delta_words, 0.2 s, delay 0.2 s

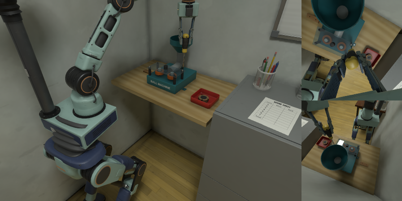R 178 330 1043, 0 100 -1, 100 0 2, 32. Base. Camera 1425, -1 57 82, 100 2 0

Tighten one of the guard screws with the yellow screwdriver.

R left 1 up 4 away 1 ccw 47 close 9 B500500500
